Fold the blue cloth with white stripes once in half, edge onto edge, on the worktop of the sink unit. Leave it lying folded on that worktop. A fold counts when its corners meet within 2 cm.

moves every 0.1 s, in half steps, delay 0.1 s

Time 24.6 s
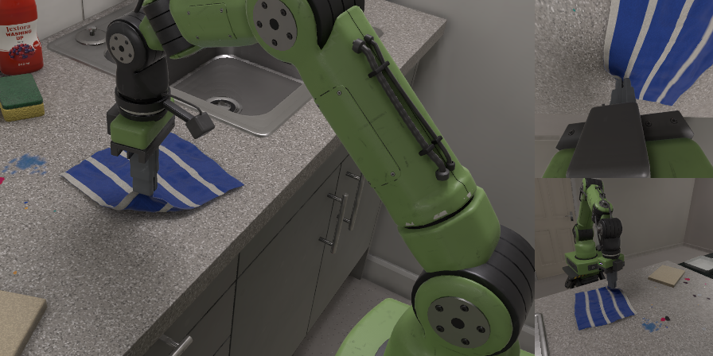C538 R472652436500600500534500594001e516563398

R508488565501538502500
R518490561501538502500
R529490557500538500500
R544492546500540500500
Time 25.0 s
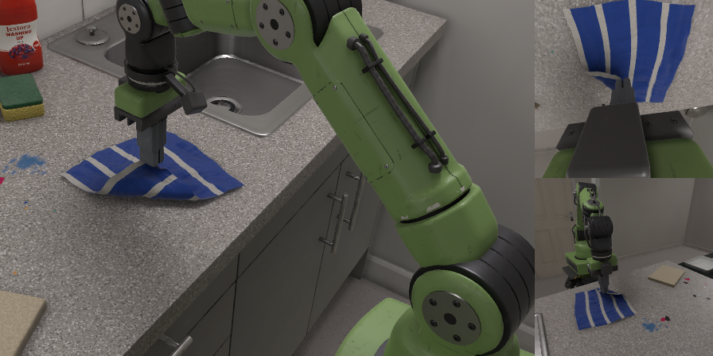C538 R473649449500600500558500581001e517568407

R556494532500540500500
R564496513501538502500
R567498502501538502500
R567504495500538500500
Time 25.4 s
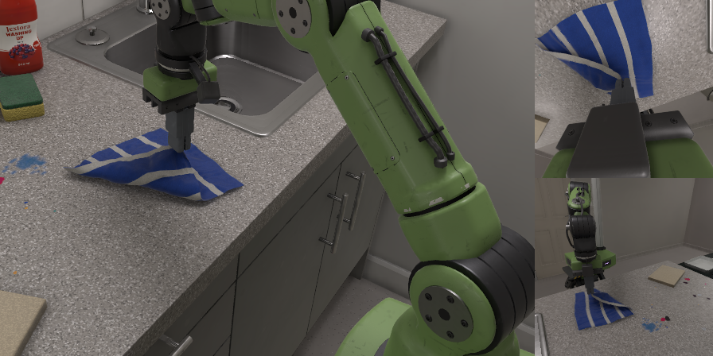C538 R483649456500600500578501562001e523566410

R566510493500538500500
R557512494500532500500
R544510495500526500500
R524506497
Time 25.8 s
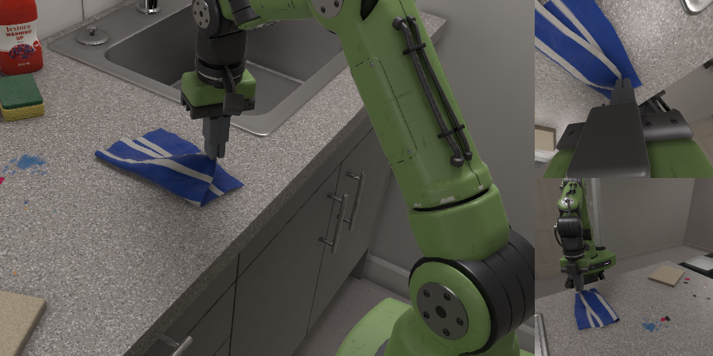C538 R496651455499600500592501540001e530560409

hold
hold
R502498499500502500500
hold
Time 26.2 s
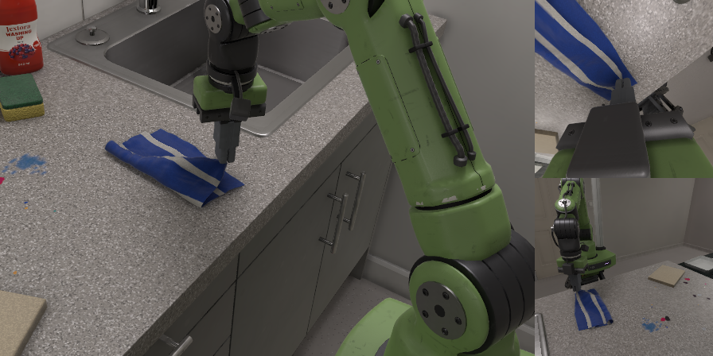C538 R499652455499600500594501534001e531560409

hold
hold
R513500487499512498500
R526504477501526497500
R526512482502530499500
